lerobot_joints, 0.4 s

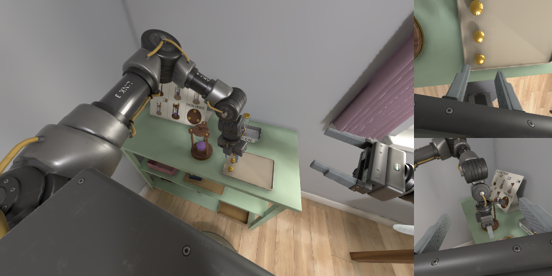R joints 33 45 -7 137 -54 10 -99, 427 -135 1184, 25 97 -7, 97 -24 8, 110. L joints 103 15 -119 109 -54 0 -8, 484 83 921, 6 -14 -99, -18 -98 12, 40. Torso joints 758. Camera 121 33 1451, 59 29 -75, 44 -90 0
{"right_j1.pos": 32.5, "right_j2.pos": 45.1, "right_j3.pos": -6.6, "right_j4.pos": 137.4, "right_j5.pos": -53.7, "right_j6.pos": 10.1, "right_j7.pos": -98.9, "right_grip.pos": 100, "left_j1.pos": 102.7, "left_j2.pos": 14.6, "left_j3.pos": -118.7, "left_j4.pos": 109.1, "left_j5.pos": -54.4, "left_j6.pos": -0.2, "left_j7.pos": -7.6, "left_grip.pos": 37, "t1.pos": 757.6}

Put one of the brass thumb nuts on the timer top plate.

{"right_j1.pos": 32.6, "right_j2.pos": 45.1, "right_j3.pos": -6.6, "right_j4.pos": 137.5, "right_j5.pos": -53.7, "right_j6.pos": 10.1, "right_j7.pos": -98.9, "right_grip.pos": 100, "left_j1.pos": 96.7, "left_j2.pos": 6.9, "left_j3.pos": -120.8, "left_j4.pos": 99.8, "left_j5.pos": -59.3, "left_j6.pos": 1.5, "left_j7.pos": 3.8, "left_grip.pos": 37, "t1.pos": 757.7}
